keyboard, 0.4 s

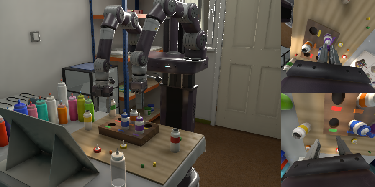R -195 453 1184, -2 100 -8, 96 0 -28, 55. L -6 406 1114, 1 100 0, -32 0 -95, 11. Base. Camera 597, 0 30 95, 100 1 0

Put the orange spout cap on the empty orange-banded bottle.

R> a102 f31 s32 k3 e12 j1 z3 L> a4 f2 w2 e1 x11
